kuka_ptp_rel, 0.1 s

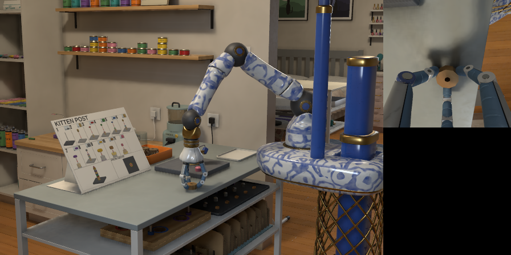R joints -28 49 28 102 -35 38 -71, 363 357 18, 0 0 -100, -84 54 0, 39, tips 0 -26 147, 23 14 147, -25 15 147. Torso joints 510. Base. Camera -749 2000 620, 55 -81 -19, -83 -56 0

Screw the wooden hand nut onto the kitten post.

PTP_REL {A1 0.51, A2 -0.98, A3 0.63, A4 0.20, A5 0.53, A6 0.83, A7 -0.43}
GRIP(22.9)
SET_thumb({thumb_x 0.0, thumb_y 1.5, thumb_z -0.8})
SET_index({index_x -1.5, index_y -0.8, index_z -0.5})
SET_middle({middle_x 1.5, middle_y -1.0, middle_z -1.0})
